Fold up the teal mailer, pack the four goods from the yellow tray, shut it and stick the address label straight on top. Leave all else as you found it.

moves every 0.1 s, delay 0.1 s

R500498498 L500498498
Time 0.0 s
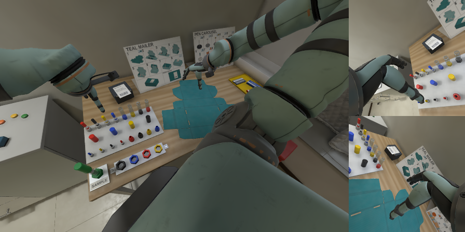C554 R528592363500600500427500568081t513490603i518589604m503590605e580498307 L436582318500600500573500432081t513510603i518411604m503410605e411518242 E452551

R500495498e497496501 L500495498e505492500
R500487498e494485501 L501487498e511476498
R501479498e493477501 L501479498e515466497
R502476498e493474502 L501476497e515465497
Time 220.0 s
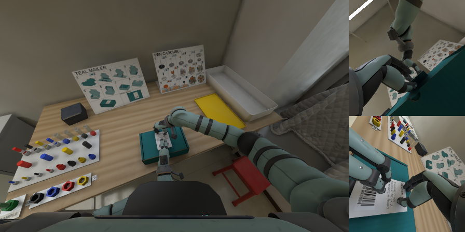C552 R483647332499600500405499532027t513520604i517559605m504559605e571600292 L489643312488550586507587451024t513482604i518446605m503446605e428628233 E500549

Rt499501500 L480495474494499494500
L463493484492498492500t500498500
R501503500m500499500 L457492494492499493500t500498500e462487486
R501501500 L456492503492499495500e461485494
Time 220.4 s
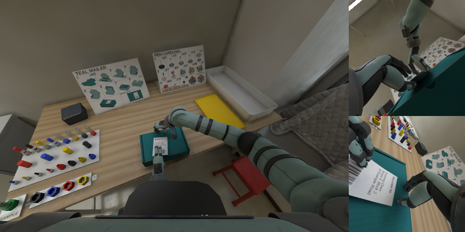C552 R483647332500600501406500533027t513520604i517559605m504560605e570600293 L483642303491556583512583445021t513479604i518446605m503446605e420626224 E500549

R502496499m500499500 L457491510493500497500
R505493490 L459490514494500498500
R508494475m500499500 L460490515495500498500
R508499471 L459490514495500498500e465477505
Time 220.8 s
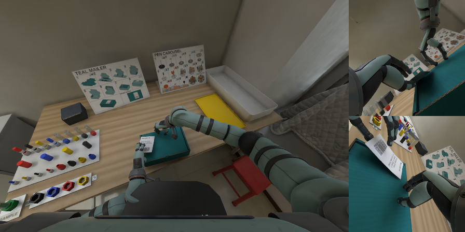C552 R484646330500600500406500533026t513520604i517559605m504559605e573600292 L462638306496567574518574435019t513478604i518446605m503446605e403619222 E500549

R505505483 L459490513494500497500e465473507
R502508495 L467492512495500498500
L484496506
R501500499 L497498501
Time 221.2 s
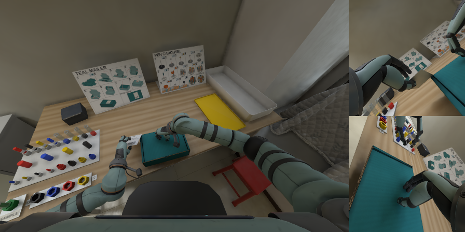C552 R486647323500600500406500533025t513520604i517558605m504558605e576603289 L445635313499573568520567429019t513477604i518446605m503446605e389608225 E500549

R502495498
R504492490m500502501
R508493474m500501500
R509499469
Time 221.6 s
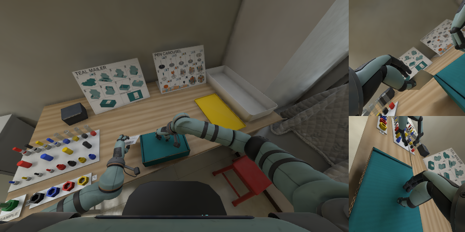C552 R487646322500600500406500533026t513520604i517558605m504558605e578603289 L444635313499573568520567428019t513477604i518446605m503446605e388608224 E500549

R505506482
R502508495
R500505500 Lt499501500
R500495500
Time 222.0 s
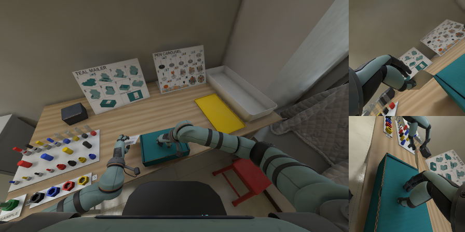C552 R489647313500600500406500533026t513520604i517558605m504559605e581606285 L444635313499573568520567429019t513477604i518446605m503446605e388608225 E500549

R501480500
R509471507
R524478520
R535486530 Lt501499500
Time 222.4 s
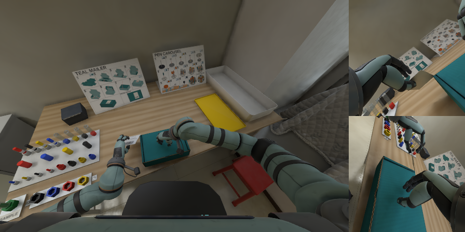C552 R489642313500600500406500533026t513520604i517559605m504559605e583602287 L444635313499573568520567428020t512478604i518446605m503446605e388608224 E500549

R540488534
R540489535e523484501
R539489534e519486500
R539489533
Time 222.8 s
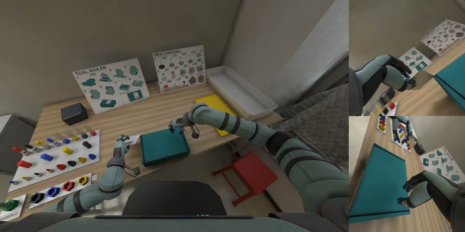C552 R507636329500600500406500533026t513520604i517559605m504559605e593594289 L444635313499573568520567428019t513478604i518446605m503446605e388608224 E500549

R539488533
R531490527
R515495513
hold
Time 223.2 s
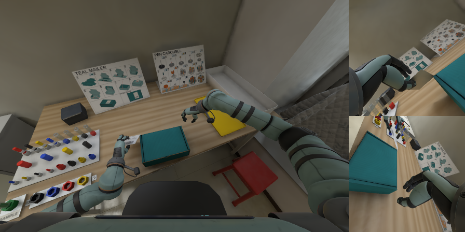C552 R523631343500600500406500533026t513520604i517559605m504559605e600587289 L444635313499573568520567429019t513478604i518446605m503446605e388608224 E500549

R500499499
Lt499500500
hold
hold
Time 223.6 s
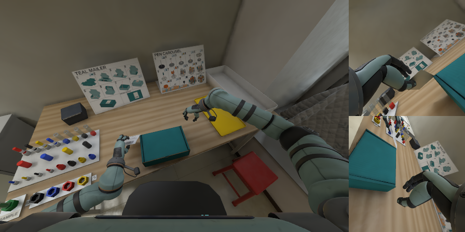C552 R524631344500600500406500533026t513520604i517559605m504559605e600587289 L444635313499573568520567429019t513478604i518446605m503446605e388608224 E500549

L501499498
R501499499 Lt500501501
hold
Lt501500500
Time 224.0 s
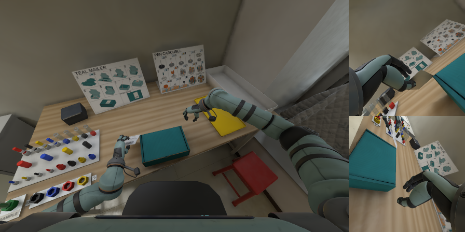C552 R524631344500600500406500533026t513520604i517559605m504559605e600587289 L444635312499573568520567429020t512478604i518446605m503446605e388608224 E500549

hold
hold
hold
Lt500495500i500504500m500504500
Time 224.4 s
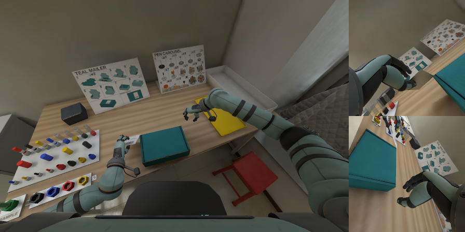C552 R524631344500600500406500533026t513520604i517559605m504559605e600587289 L444635312499573568520567429020t513478605i518446605m503446605e388608224 E500549

Lm500505500
Lt500495500i500504500m500505500
Lt500495500i500504500m500505500
Lt500495500i500504500m500505500
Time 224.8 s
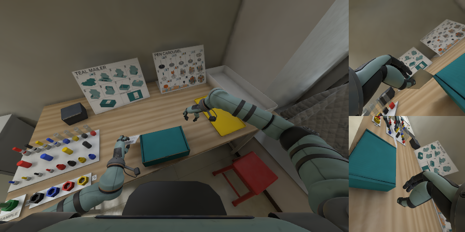C552 R524631344500600500406500533026t513520604i517559605m504559605e600587289 L444635312499573568520567429011t513473605i518449605m503450605e388608224 E500549

Lt500495500i500505500m500505500
Lt500495500i500505500m500505500
Lt500495500i500505500
Lt500498500i500502500m500501500
